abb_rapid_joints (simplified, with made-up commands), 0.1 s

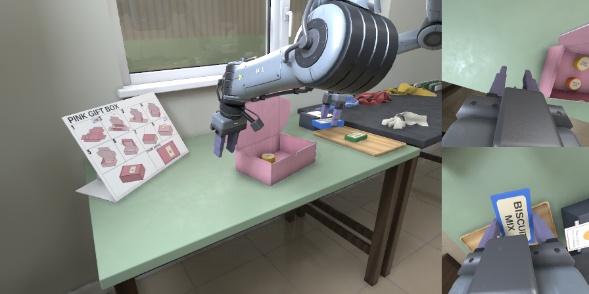R joints -2 33 -6 80 -64 -44 2, 365 -359 96, 7 15 -99, 92 -40 0, 69. L joints -25 21 -9 111 -18 -64 38, 331 253 146, 31 1 -95, 2 -100 0, 38. Torso joints 657. Base. Camera -254 688 446, 75 -54 -37, -60 -80 -6
T_ROB_R: MoveAbsJ [-2.3,33.0,-6.0,79.5,-64.4,-44.0,1.8], v10, fine, tool0;
T_ROB_R: g_MoveTo 68.5;
T_ROB_L: MoveAbsJ [-24.9,20.6,-9.4,111.0,-17.7,-63.8,38.4], v10, fine, tool0;
T_ROB_L: g_MoveTo 37.7;
Set_torso [657.3];
Set_base [0.0,0.0,0.0];

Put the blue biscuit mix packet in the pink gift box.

T_ROB_R: MoveAbsJ [-5.6,28.1,-5.2,87.3,-64.0,-51.1,11.7], v400, fine, tool0;
T_ROB_R: g_MoveTo 65.9;
T_ROB_L: MoveAbsJ [-24.9,20.6,-9.4,111.1,-17.7,-63.9,38.4], v10, fine, tool0;
Set_base [-0.1,0.0,0.0];
